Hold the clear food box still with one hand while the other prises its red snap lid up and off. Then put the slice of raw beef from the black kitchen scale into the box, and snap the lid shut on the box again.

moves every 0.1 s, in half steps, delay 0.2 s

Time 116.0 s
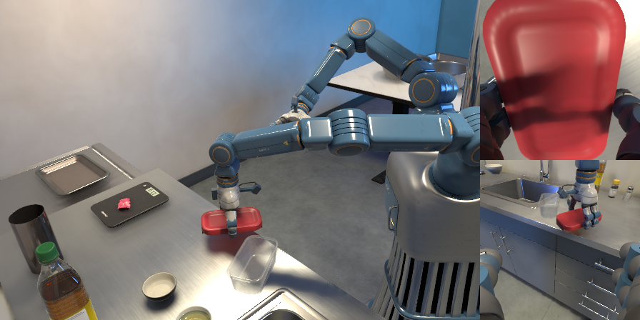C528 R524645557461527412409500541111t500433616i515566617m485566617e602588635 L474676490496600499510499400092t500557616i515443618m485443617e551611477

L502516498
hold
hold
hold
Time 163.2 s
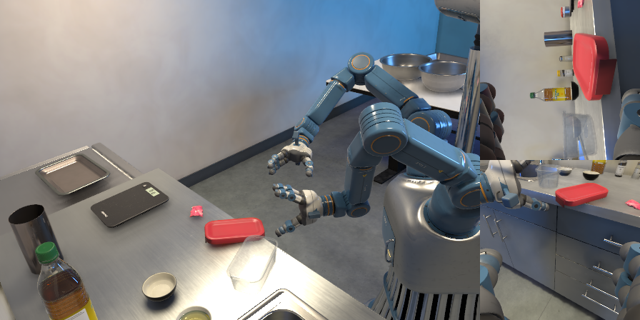C528 R524674557461527412409500541111t500433616i515566617m485566617e603617635 L510671494401497489497600498115t500572616i515430617m485430617e570602468

R500458500e500460500 L500458500e500460500
R502458500e500458500 L502458500e500460500
R502460500e500460500 L502460500e498460500
R500460500e500462500 L500462500e498462500
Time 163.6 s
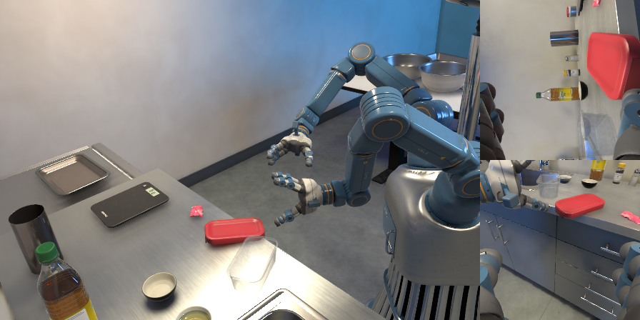C528 R524665557461527412409500541111t500433616i515566617m485566617e603608635 L510662494401497489497600498115t500572616i515430617m485430617e570593468

R500462500e500462500 L500462500e498462500
R500462500e500462500 L500460500e498462500
R502460500e500460500 L500458500e500460500
R500458500e500460500 L502460500e500460500
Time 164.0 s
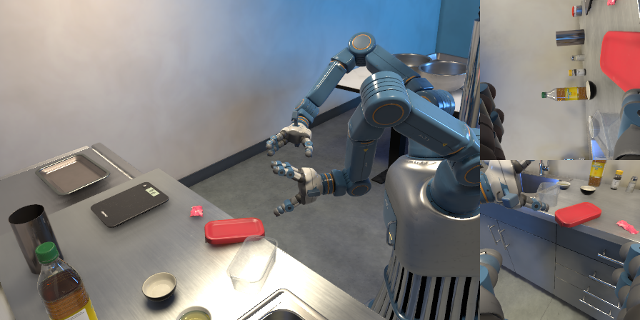C528 R524656557461527412409500541111t500433616i515566617m485566617e603599635 L510653494401497489497600498115t500572616i515430617m485430617e570584468

R500462500e500462502 L502462500e498462500
R500470500e496468503 L500470500e492470503
R502482500e498480502 L500482500e490482503
hold
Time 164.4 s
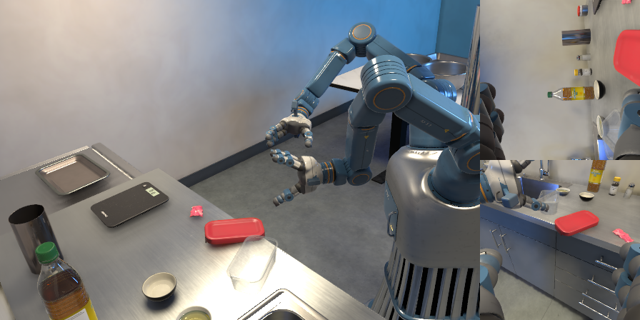C528 R524648557461527412409500541111t500433616i515566617m485566617e602591635 L510645494401497489497600498115t500572616i515430617m485430617e569576469

hold
R500498500
hold
hold
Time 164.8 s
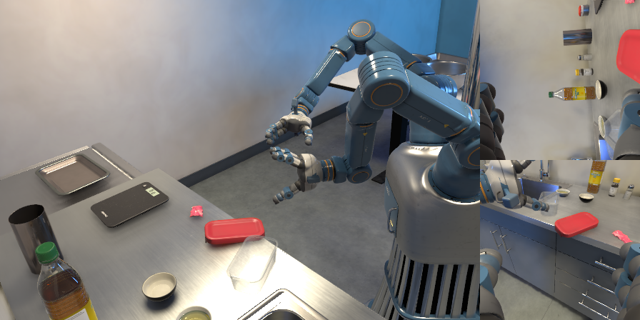C528 R524647557461527412409500541111t500433616i515566617m485566617e602590635 L510645494401497489497600498115t500572616i515430617m485430617e568575469

L489502506508498497500t500498500i500504500m500504500
L475506512515494494500t500491500i500509500m500510500
L464510517523492489500t500488500i500512500m500512500
L455514522528492486500t500489500i500511500m500511500
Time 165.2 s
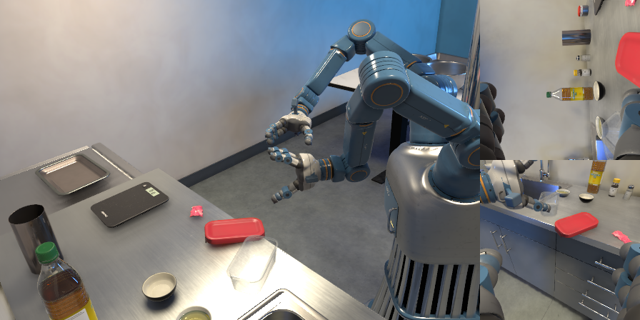C528 R524647557461527412409500541111t500433616i515566617m485566617e602590635 L507645495401500487499600504113t500569616i515434618m485434618e568576469

L453514523530490486500t500490499i500510499m500511499
L453514523530490486500t500489500i500511500m500511500
L453514523530490486500t500489500i500511499m500511499
L453514523530490486500t500489497i500512497m500512496
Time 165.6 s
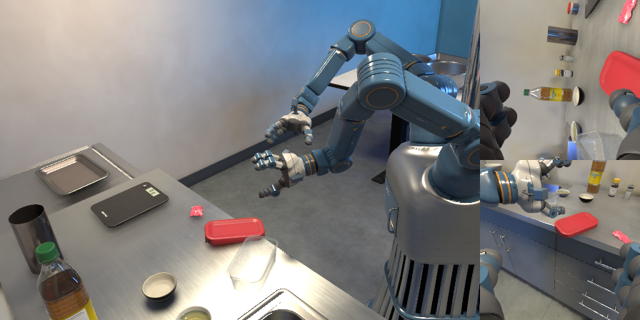C528 R524647557461527412409500541111t500433616i515566617m485566617e602590635 L496649500403514481509596527086t500556616i515446617m485447617e567577470

L453514523530490486500t500489495i500512494m500512494
L451514523530490486500t500488493i500513493m500513493
L451514523530490486500t500488493i500511494m500506496
L453514523530492486500t500496499i500502499m500503499
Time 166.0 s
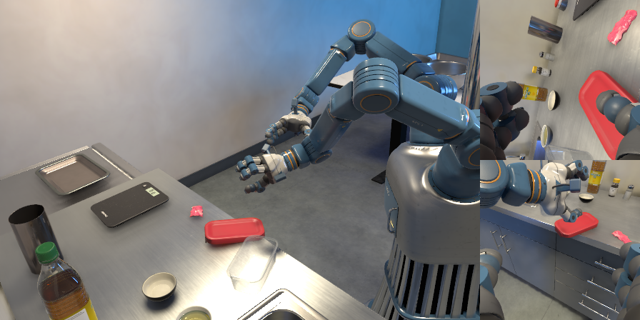C528 R524647557461527412409500541111t500433616i515566617m485566617e602590635 L485652505407529478516586549059t500543612i515461613m485461612e564580471

L453514523530492486500t500499499i500501499m500501499e486524500
L453514523530490486500t500500499m500501500e484528502
L452514521530490486500t500495498i500504499m500504499e483528506
L453514523530490486500t500499499i500501499m500502499e483530508
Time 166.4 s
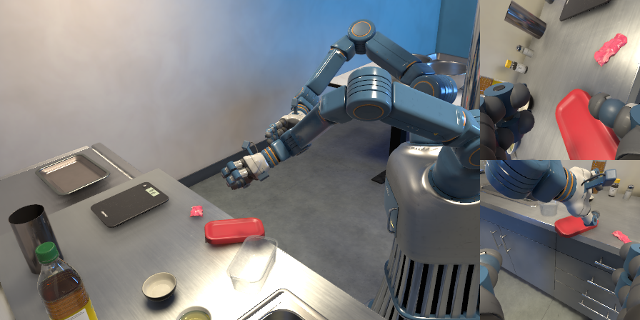C528 R524647557461527412409500541111t500433616i515566617m485566617e602590635 L474656510413545480520569569051t500538610i515465610m485464611e561586472

L453514523530490486500t500499499
L453514523530492486500t500493497i500506498m500506498
L451512523531492488500t500499500i500501500m500501500
L453514523531490488500
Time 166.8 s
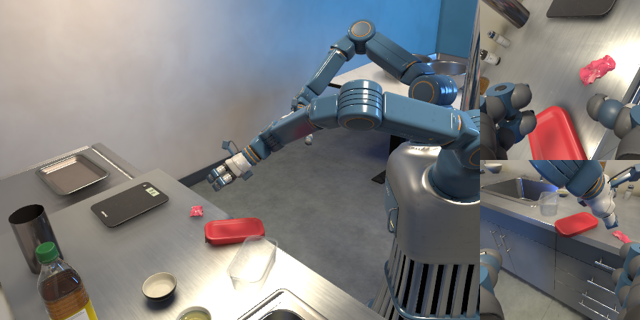C528 R524647557461527412409500541111t500433616i515566617m485566617e602590635 L463659515420558486520548585045t500535608i515467609m485467610e557593475

L453514523530490486500m500499500
L455514522528490486500t500501500i500499500
L464510517523492491500
L475506510515496494500
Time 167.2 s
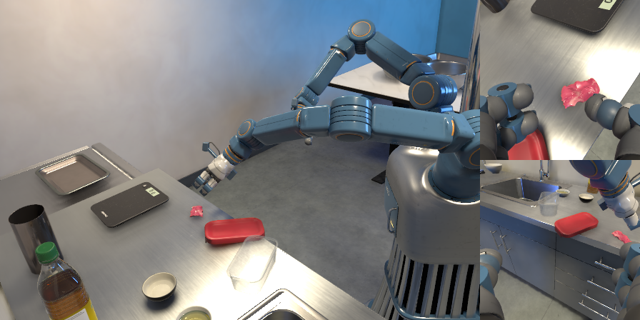C528 R524647557461527412409500541111t500433616i515566617m485566617e602590635 L452662521428569495517525595044t500534608i515468610m485468609e553604481

L488502504508498497500
hold
hold
hold
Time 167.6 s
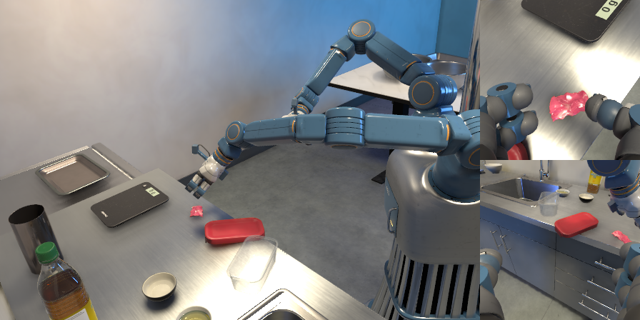C528 R524647557461527412409500541111t500433616i515566617m485566617e602590635 L449664522430571498516517597044t500534608i515467609m485468609e552609484

hold
L502498498
hold
hold
hold
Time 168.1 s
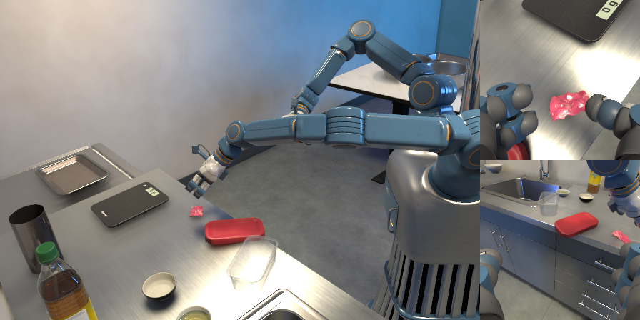C528 R524647557461527412409500541111t500433616i515566617m485566617e602590635 L449663522430571498516518597044t500534608i515467609m485468609e552609483

L498510500
L494522499
L488538500
L486550500500498498500
L486554500
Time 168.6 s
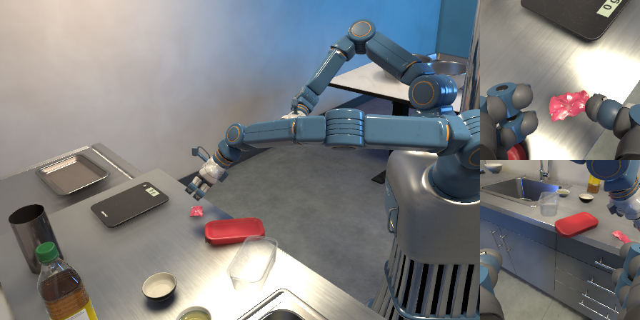C528 R524647557461527412409500541111t500433616i515566617m485566617e602590635 L447667521430571498516518597044t500534608i515467609m485468609e551613485

L488550502500500498500
L494540501
L498530500
L500520500
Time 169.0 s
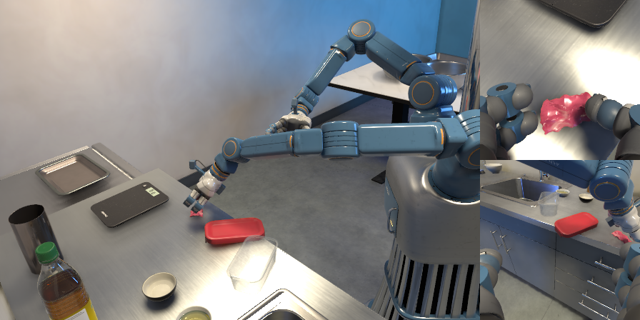C528 R524647557461527412409500541111t500433616i515566617m485566617e602590635 L445679522431573498515518597044t500534608i515467609m485468609e550623491

L502512500
L502506500
hold
hold
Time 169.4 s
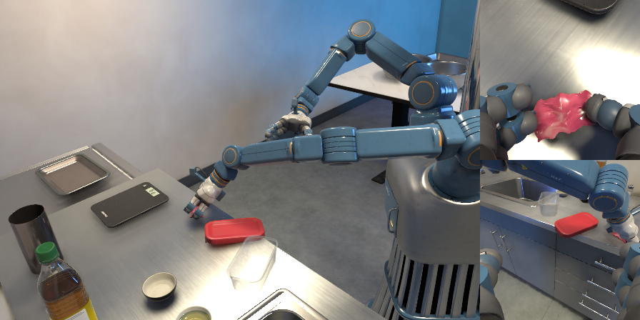C528 R524647557461527412409500541111t500433616i515566617m485566617e602590635 L444682522431572498515518597044t500534608i515467609m485468609e550625491

Lt500495500i500506500m500505500
L502502498496502499500t500489500i500511500m500511500
L500502498494504499500t500489500i500512500m500512500
L500502500494506501500t500488500i500512500m500512500
L502500500492506501500t500497500i500501499m500502499
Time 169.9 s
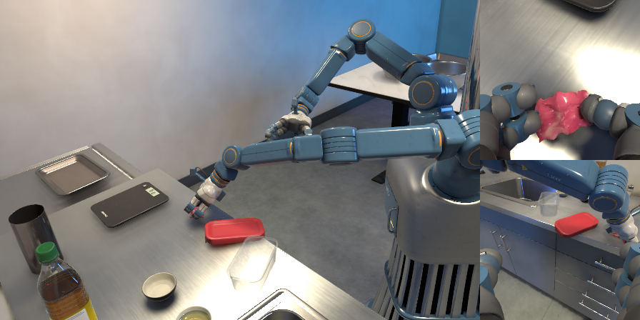C528 R524647557461527412409500541111t500433616i515566617m485566617e602590635 L444683522431573497517520597029t500526608i515475610m485474610e550626492

L502500500492506499500t500497498i500503498m499504498
L500500502492506499500t500495497i500505497m499506497
L500500502490508499500i500505498m500505498
L500498502488510500500t500498500i500503500m500503500
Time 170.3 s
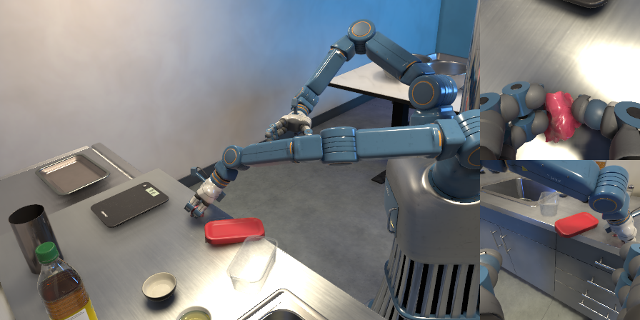C528 R524647557461527412409500541111t500433616i515566617m485566617e602590635 L444683522431572496521525594019t500521606i515480608m485479609e550626492

L500496502488510500500m500501500
L500492500
L502484500498502500500i500501500m500501500
L502478500t500499500
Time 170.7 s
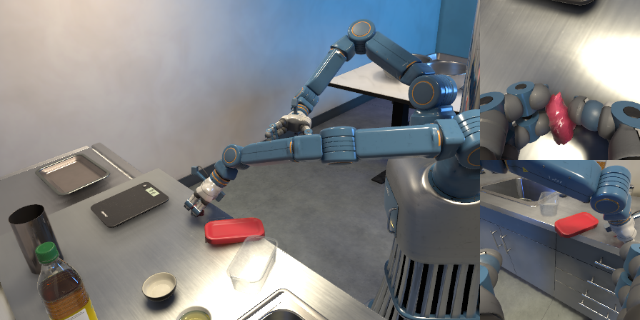C528 R524647557461527412409500541111t500433616i515566617m485566617e602590635 L444682522431572495527533590014t500519606i515482608m485482608e550626493

L502472498
L504462497
L505448491500500498500i500501500m500501500
L513440476501500494500t500499500
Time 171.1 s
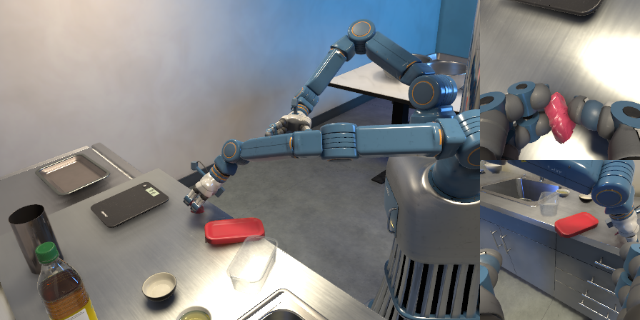C528 R524647557461527412409500541111t500433616i515566617m485566617e602590635 L445676522431572495528533590013t500518606i515483608m485482609e550621491

L521438463503500492500
L523444459503500494500i500501500m500502499
L521452465503500494500
L515466478t500499500
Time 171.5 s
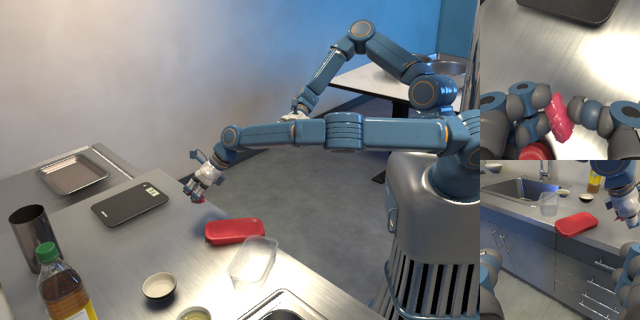C528 R524647557461527412409500541111t500433616i515566617m485566617e602590635 L448663515434575496529530591012t500518606i515484608m485483609e551609481

L508480487501500496500
L505490493i500501500
hold
hold
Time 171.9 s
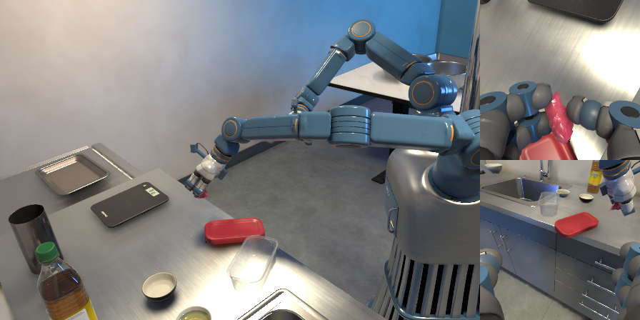C528 R524647557461527412409500541111t500433616i515566617m485566617e602590635 L451658511437577497530528591010t500517607i515484608m485484608e553605477

L500500500t500499500
L502500498m500501500
L508500487500500498500
L516498471501500496500
L528498452505502491500
L537498434504502487500
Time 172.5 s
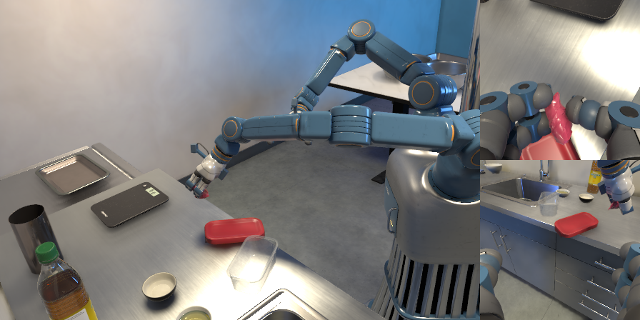C528 R524647557461527412409500541111t500433616i515566617m485566617e602590635 L452658509438578497530528591009t500516607i515485608m484484608e554604473

L546498421506502483500i500501500
L550498412506502483500m500501500
L552498410506502483500t500499500
L552498410505500481500t500498499i500501499m500502499
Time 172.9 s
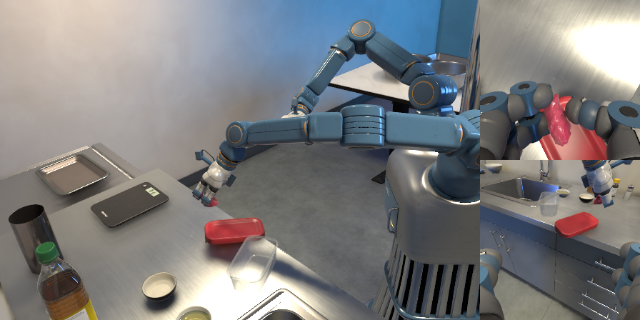C528 R524647557461527412409500541111t500433616i515566617m485566617e602590635 L460658494446584501534521592009t500516607i515485608m484484608e559598457

L550498408505500481500i500502499
L550500408506502483500
L550500410506502483500i500501500
L552498410505502481500t500500501m500501500
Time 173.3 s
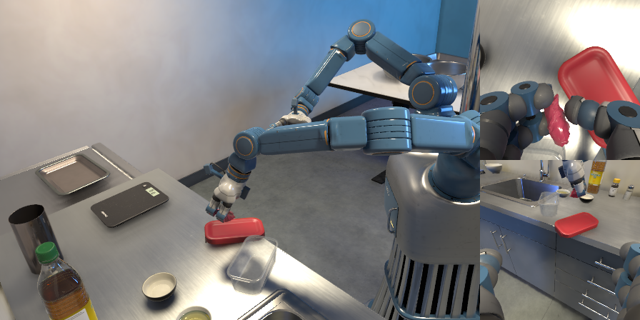C528 R524647557461527412409500541111t500433616i515566617m485566617e602590635 L472658473457590505537512592007t500515606i515486608m484485608e568596442

L550502412505502481500t500501501i500499501m500500501
L545508419506502483500
L531528445505500489500
L515550474
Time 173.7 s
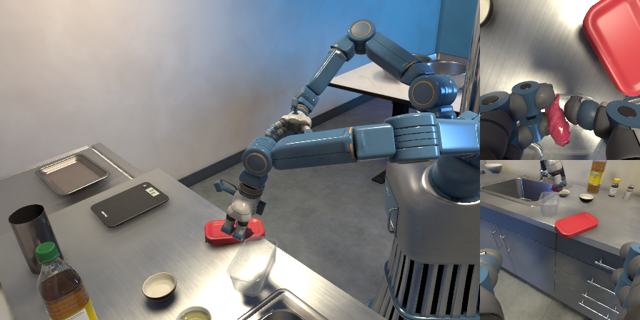C528 R524647557461527412409500541111t500433616i515566617m485566617e602590635 L483658454470595510540503592007t500516607i515486608m484485609e575596432

L505562491500500498500
L502562498
L500552500
L502542500
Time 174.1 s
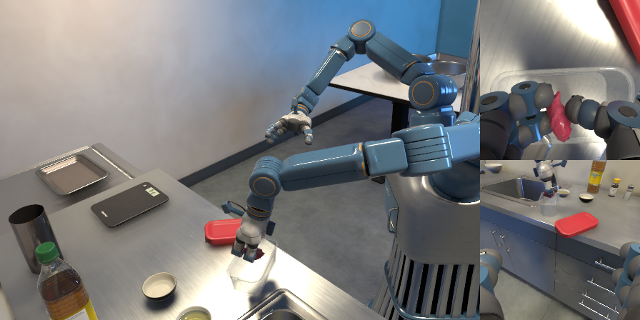C528 R524647557461527412409500541111t500433616i515566617m485566617e602590635 L486669448473596511540500592008t500516607i515485609m484485609e575602430

L502532500
L500522502t500501501
L500510502
hold
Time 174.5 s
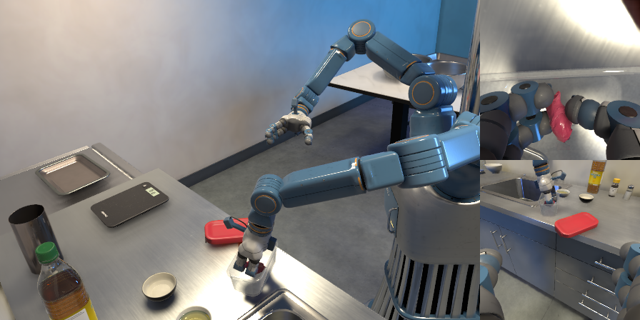C528 R524647557461527412409500541111t500433616i515566617m485566617e602590635 L486678448473596511540500592008t500516607i515485609m484485609e574606429

hold
hold
Lt500502501i500497502m501498501
Lt500511503i500488504m501489503
Lt500519504i500480504m500482504
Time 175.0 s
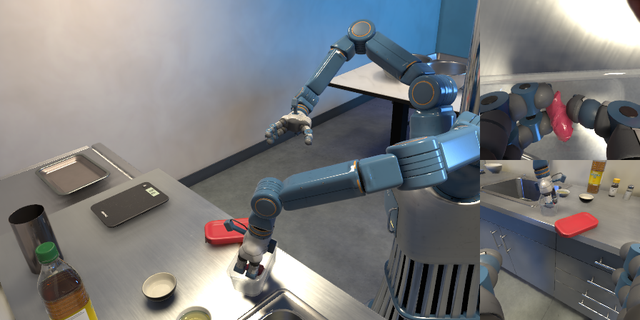C528 R524647557461527412409500541111t500433616i515566617m485566617e602590635 L486679448473596511540501592010t500517608i515485609m484485609e574606429

Lt500521503i500477503m500480503
Lt500517502m500484502
Lt500511500m500488500
Li500494500
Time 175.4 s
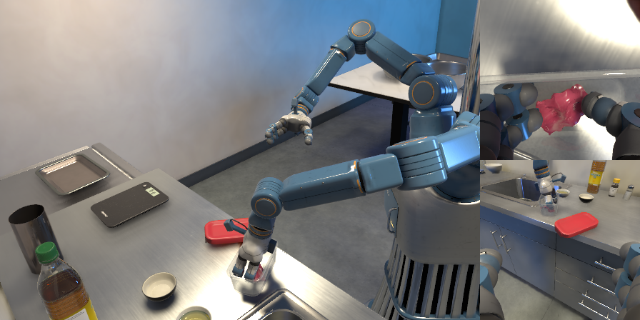C528 R524647557461527412409500541111t500433616i515566617m485566617e602590635 L486679448473596511540501592048t500536612i515465613m485467613e574606429

hold
hold
Lm500499500
L500494500
L500484500
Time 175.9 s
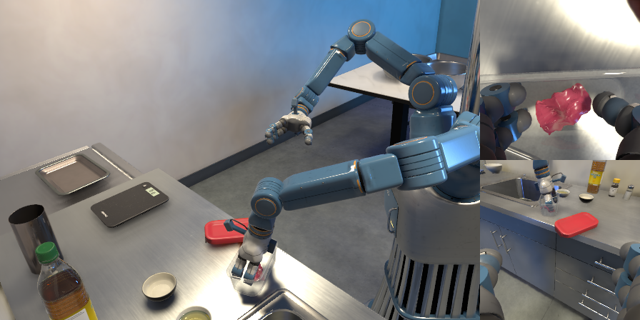C528 R524647557461527412409500541111t500433616i515566617m485566617e602590635 L486679448473596511540501592059t500542612i515460613m485460613e574606429

L502472500
L502462500
L500452500
L500438500
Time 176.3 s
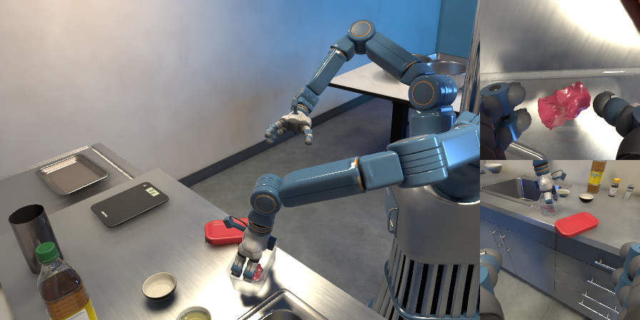C528 R524647557461527412409500541111t500433616i515566617m485566617e602590635 L486675448473596511540501592060t500542612i515460613m485460613e575603429

L500434500
L502438500
L502450500
L500466500
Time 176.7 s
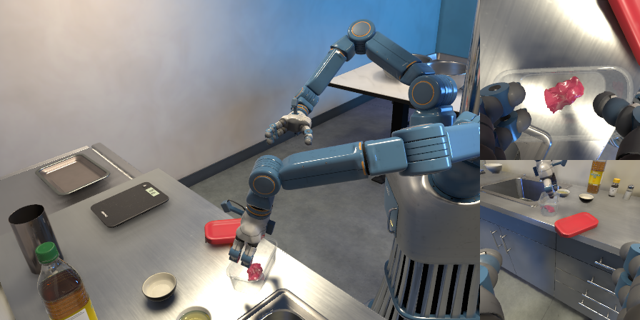C528 R524647557461527412409500541111t500433616i515566617m485566617e602590635 L486662448473596511540501592060t500542612i515460613m485460613e576597430

L500482500
hold
hold
hold
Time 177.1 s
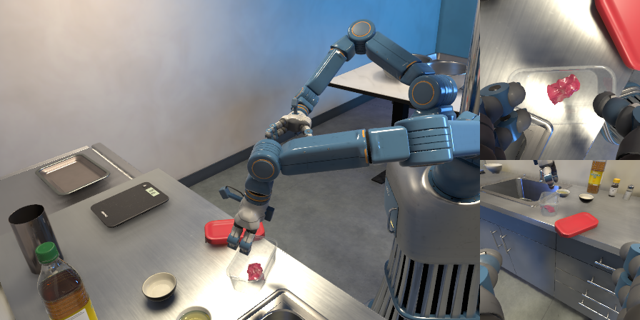C528 R524647557461527412409500541111t500433616i515566617m485566617e602590635 L486655448473596511540501592060t500542612i515460613m485460613e577595431

hold
hold
L500500500
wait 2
L501502508498514500500t500502502i500497502m500497502
L500502516496526501500t500507504i500492504m500492504
L499502518494532499500t500512504i500490503m500487504
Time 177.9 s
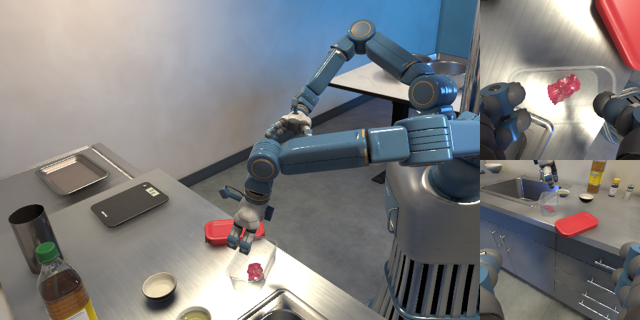C528 R524647557461527412409500541111t500433616i515566617m485566617e602590635 L486656449474596512544501590061t500543612i515459614m485460613e576595431

L497502521492534499500t500517502i500484502m500485502
L497502523492536501500t500518501i500481501m500482501
L499500522494536501500t500516500i500482500m500484500
L499502520494536499500i500488500
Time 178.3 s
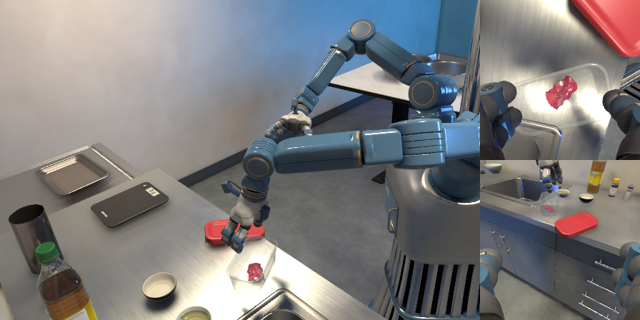C528 R524647557461527412409500541111t500433616i515566617m485566617e602590635 L485656453477597513566506575091t500558616i515444618m485445617e574597433

L497502521494536499500t500506500m500493500
L499502522492536501500
L499502522492534501500
L499502522494534499500
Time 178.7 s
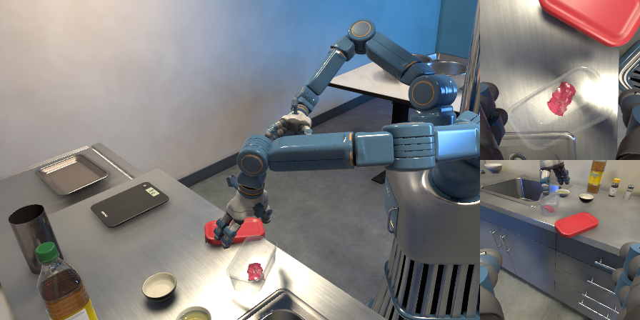C528 R524647557461527412409500541111t500433616i515566617m485566617e602590635 L485657458481597513584509554114t500569616i515432617m485432617e571599435

L497502521494536499500
L497502521492536501500
L499502520492536501500
L501502520494536499500
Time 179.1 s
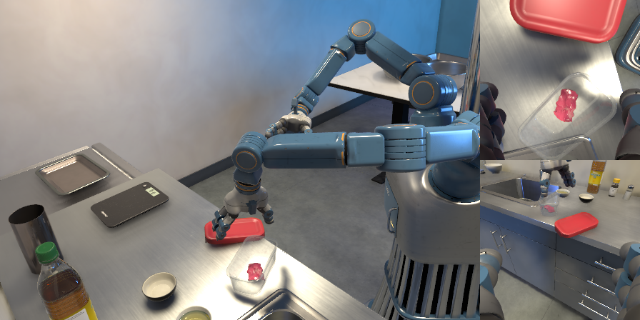C528 R524647557461527412409500541111t500433616i515566617m485566617e602590635 L484657463485598513595511528114t500569616i515432617m485432618e568601439

L499502522494534499500
L497502521492534501500
L497502521492536501500
L499500522494536499500
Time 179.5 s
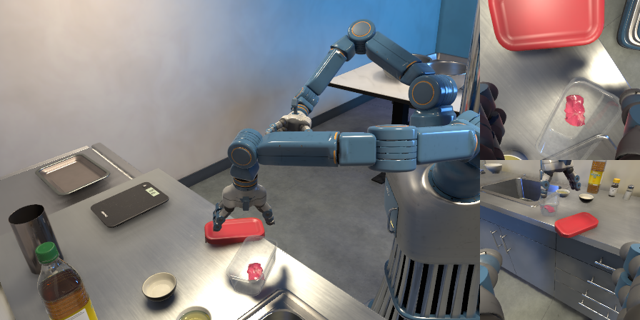C528 R524647557461527412409500541111t500433616i515566617m485566617e602590635 L484658468488599511599512500114t500569616i515432617m485432618e565603442

L499502522494534499500
L499502518494528501500e489532506
L500500514496520501500e487568496
L501500504498510500500e487588496
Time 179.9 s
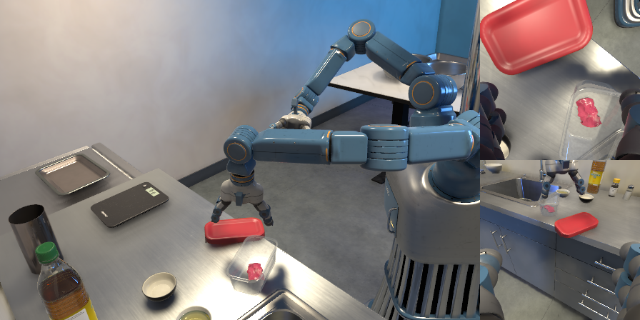C528 R524647557461527412409500541111t500433616i515566617m485566617e602590635 L483658473491599509596511474114t500569616i515432617m485432618e562606445

L501500496e490564499
L501500496500498500500e500522498
hold
hold
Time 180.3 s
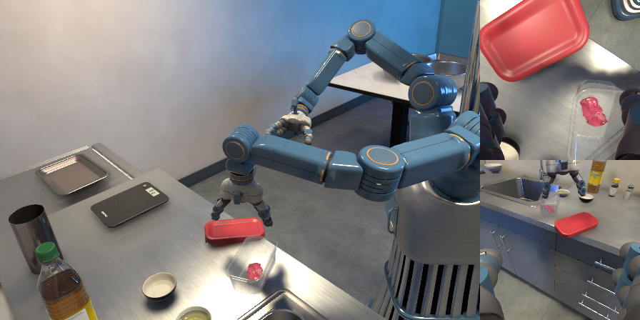C528 R524647557461527412409500541111t500433616i515566617m485566617e602590635 L483659473491599509595511470114t500569616i515432617m485432618e560619445

hold
L497500505500488500500
L495500509502474500500
L495500511502468500500
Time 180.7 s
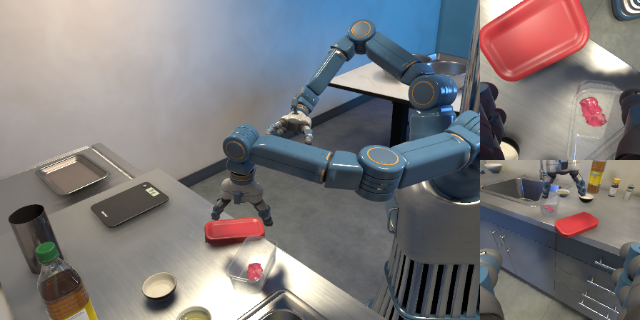C528 R524647557461527412409500541111t500433616i515566617m485566617e602590635 L483659473491599508596511474114t500569616i515432617m485432618e560619445

L493500511502466500500
L493500511502466502500
L493502511502466502500
L493502511502466500500
